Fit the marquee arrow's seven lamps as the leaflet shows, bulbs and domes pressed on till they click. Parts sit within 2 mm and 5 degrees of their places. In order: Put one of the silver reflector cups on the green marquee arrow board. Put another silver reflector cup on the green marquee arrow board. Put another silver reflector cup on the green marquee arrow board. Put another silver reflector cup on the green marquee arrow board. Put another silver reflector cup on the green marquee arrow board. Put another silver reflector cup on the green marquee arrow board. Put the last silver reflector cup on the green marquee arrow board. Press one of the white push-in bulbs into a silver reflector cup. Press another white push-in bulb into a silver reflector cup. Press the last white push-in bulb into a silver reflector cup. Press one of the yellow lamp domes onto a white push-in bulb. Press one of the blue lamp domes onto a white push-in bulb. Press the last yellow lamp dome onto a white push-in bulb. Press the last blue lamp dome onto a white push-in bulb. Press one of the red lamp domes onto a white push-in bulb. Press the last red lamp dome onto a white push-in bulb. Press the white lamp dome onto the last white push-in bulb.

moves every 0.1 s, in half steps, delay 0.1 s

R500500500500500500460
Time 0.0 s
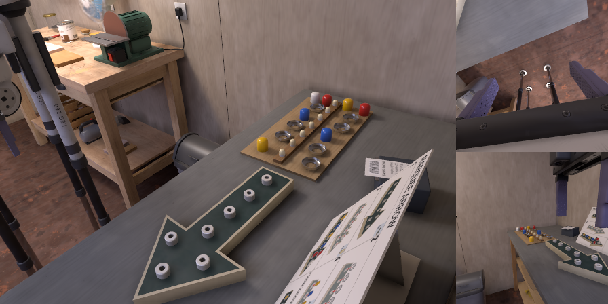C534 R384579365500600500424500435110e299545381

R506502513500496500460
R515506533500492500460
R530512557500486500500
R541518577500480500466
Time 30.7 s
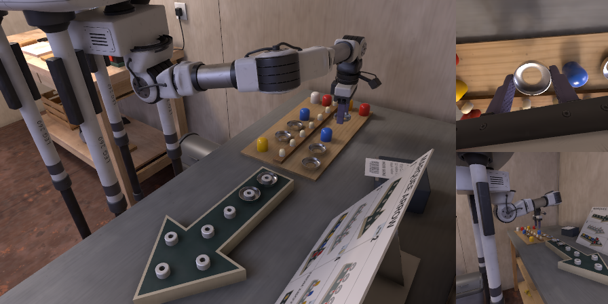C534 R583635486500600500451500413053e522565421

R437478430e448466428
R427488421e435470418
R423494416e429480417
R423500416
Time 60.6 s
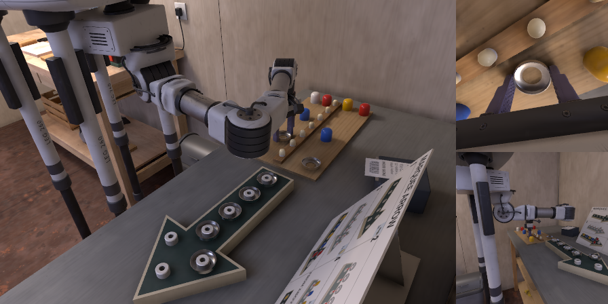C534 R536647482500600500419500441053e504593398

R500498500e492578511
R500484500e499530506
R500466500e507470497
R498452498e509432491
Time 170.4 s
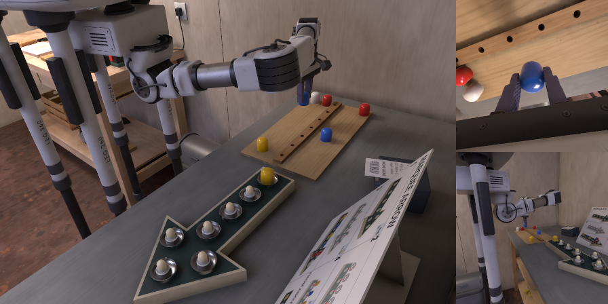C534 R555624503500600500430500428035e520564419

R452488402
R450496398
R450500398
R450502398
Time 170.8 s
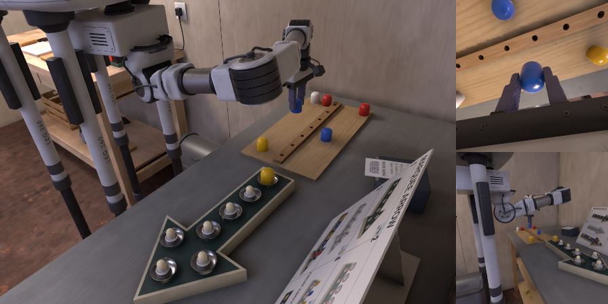C534 R544623483500600500430501428035e506563401

R450502398
R452500398
R452500398e399516431
R450500400e394520438
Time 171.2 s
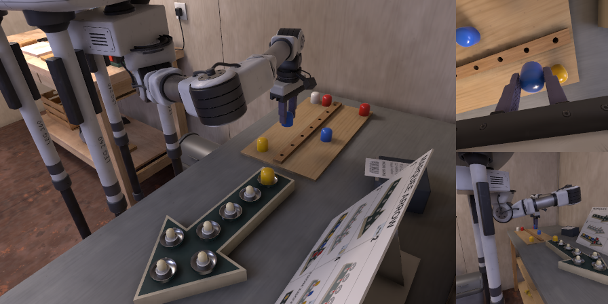C534 R533623460500600500430500428035e486565386

R450500400
R450500398
R452500398
R452500398
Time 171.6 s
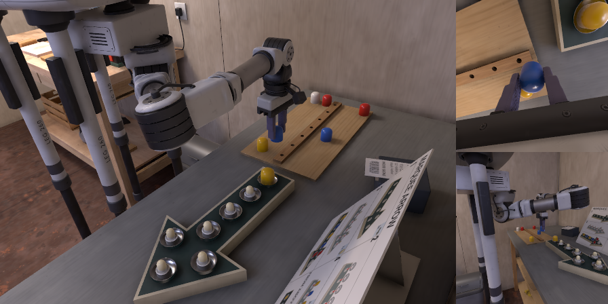C534 R523623442500600501430501428035e462569376

R452500400
R452500400
R452502400
R454504402
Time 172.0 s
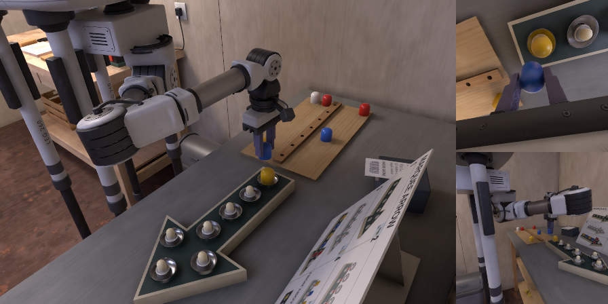C534 R513623422500600501430500428035e437573374

R457506407
R463508422
R472508441
R483506463498500502500
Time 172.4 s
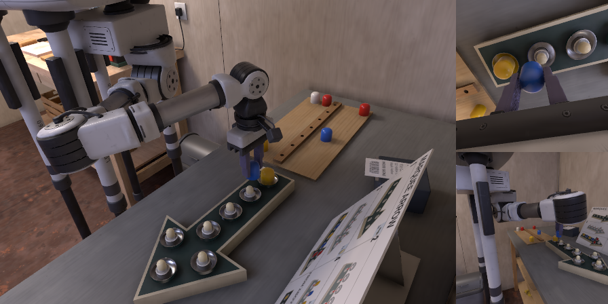C534 R505624406500600501430500428035e420577377

R492504483
hold
hold
hold
R502518502504500503500
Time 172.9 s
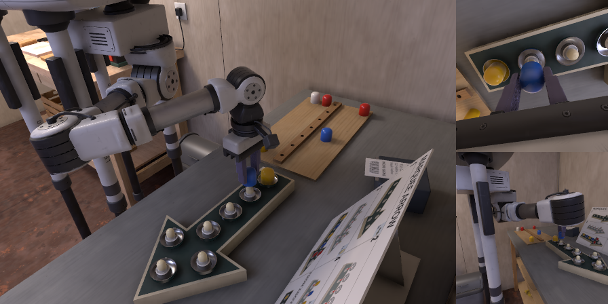C534 R504625404499600500430499428035e419577377

R502536502505500505500
R502542500
R500536500
R500526500
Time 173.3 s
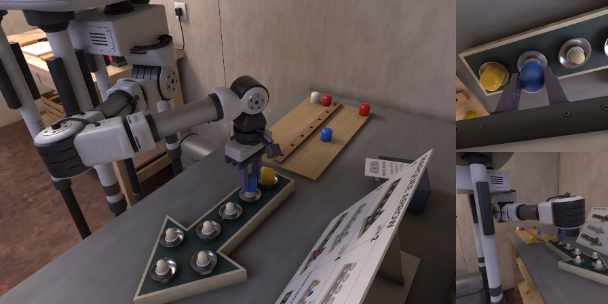C534 R504631404497600502430499428035e420581377

R500520500
R500518500
R500520500
R500520500
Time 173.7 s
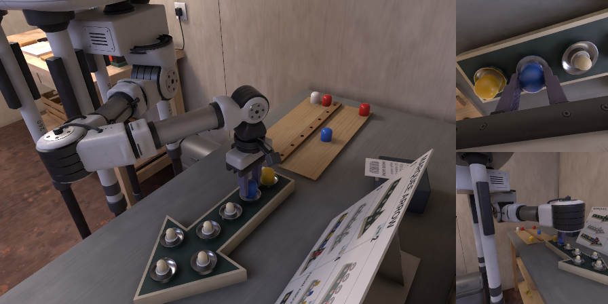C534 R504636404497600502430499428035e420583377

R500518500
R500518500
R500522500502500500500
R502522500
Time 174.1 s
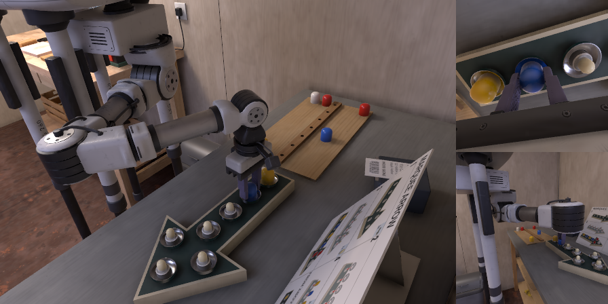C534 R504637404497600502430500428035e419583377

R502520500
R502510500
R502502500
R502494500
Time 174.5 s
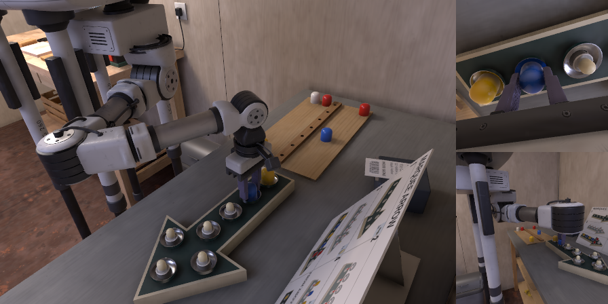C534 R504637404497600502431500428035e419583377

R502490500
hold
hold
R500490502
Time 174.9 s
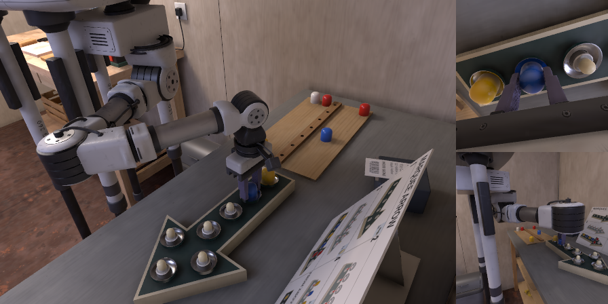C534 R504637404497600503430500428035e419583377

hold
hold
R500492500500500500512
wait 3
R500492502
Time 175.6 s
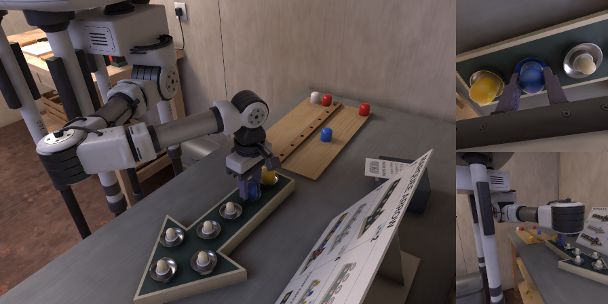C534 R504636404497600503430500428046e419583377

hold
R500498500
R500480500
R500462502
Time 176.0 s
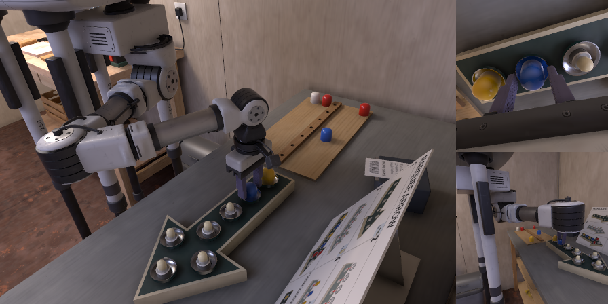C534 R504635404497600503430500428047e419582377

R503454510
R504458525
R511466552
R515474577
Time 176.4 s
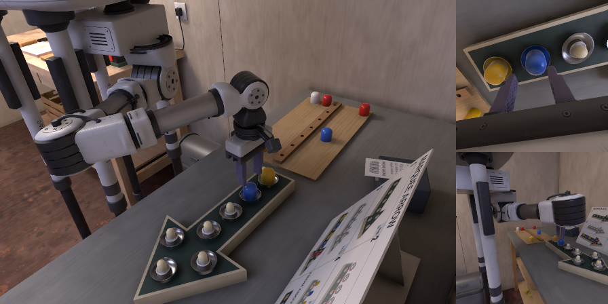C534 R506625411497600503430500428047e423577376

R518484596
R517492602
R519498606
R519500606
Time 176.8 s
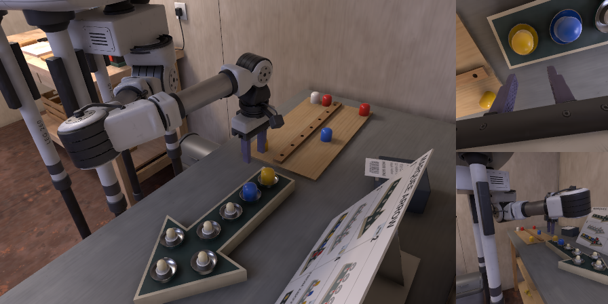C534 R510624432497600502430500428047e439572374

R519500606
R519502606
R519510604502500502500
R518522600
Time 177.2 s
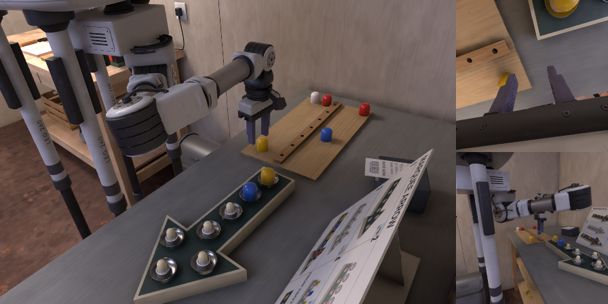C534 R514625453496600502430499428047e462568377

R515538587e605508532
R514546571e586518531
R511546550
R507538533
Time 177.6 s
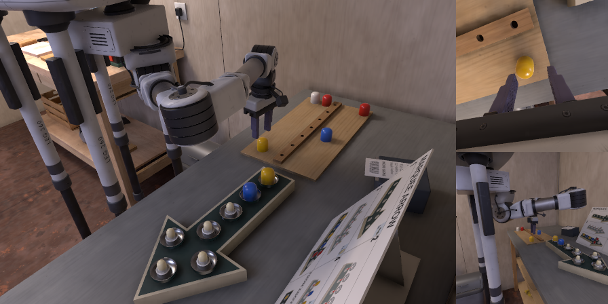C534 R517633466496600502430499428047e481570383

R502522516
hold
hold
hold
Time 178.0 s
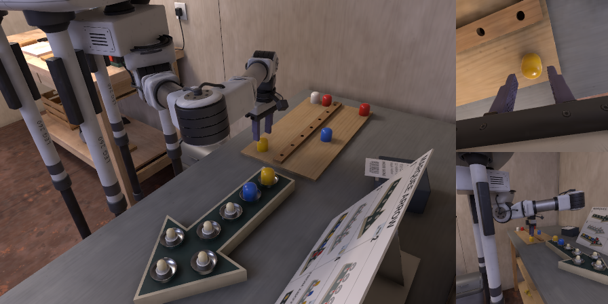C534 R517636468496600503430499428047e484571384

hold
R502520500
R502540500
R502544500
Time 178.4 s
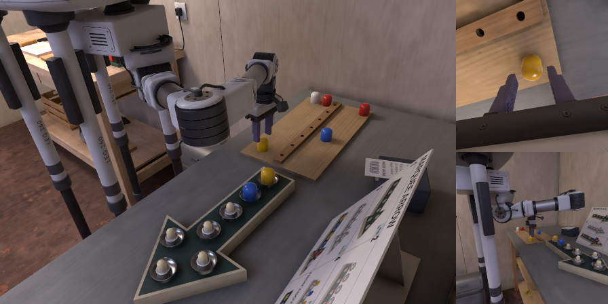C534 R518639468496600503430499428047e484573384

R500534500
R500518500
hold
hold
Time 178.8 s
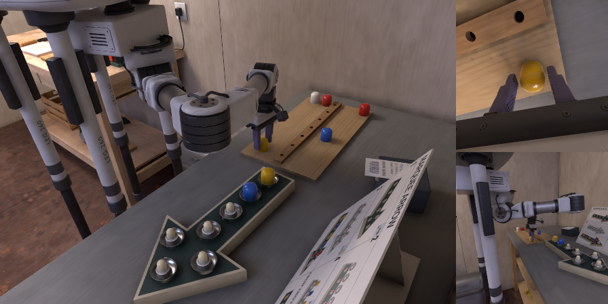C534 R518644468496600503430499428047e485575384

R500500500
hold
R500500500500500500460
R500500500500500500460
R500500500500500500460
R500500500500500500460
R500500500500500500490
R500500500500500500490
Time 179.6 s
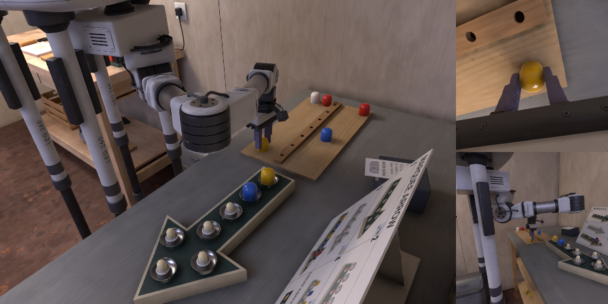C534 R518644468496600503430499428035e485575384

R500490500500500500490
R500470500
R498446498
R499430494
R497428479
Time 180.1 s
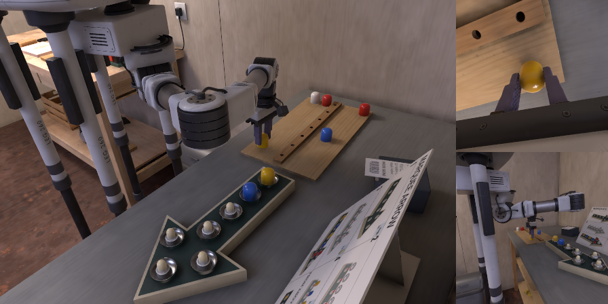C534 R518634467497600503430500428035e483570383

R494436459
R490452434
R485466409
R481480392
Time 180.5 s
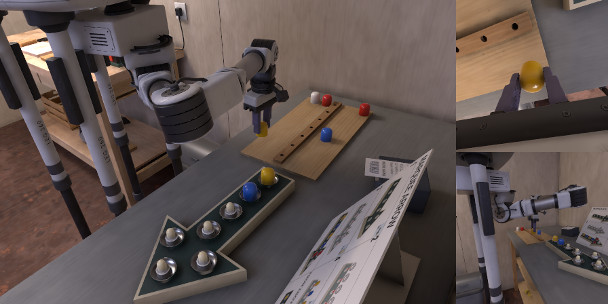C534 R515624455497600503430500428035e467567378

R476492385
R472498385
R470500386
R466500386
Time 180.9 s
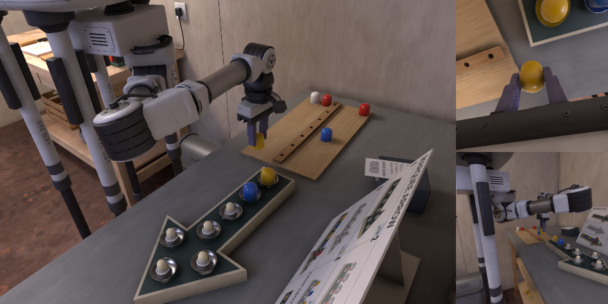C534 R510623435497600504430500428035e441572374

R464500388
R462500387
R459502391e400500522
R457504395e405484526
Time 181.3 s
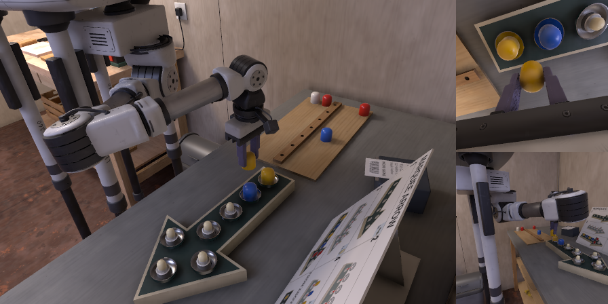C534 R502623412496600504430500428034e419576378

R456506401e417484528
R462508416e436502523
R469510435
R481508461
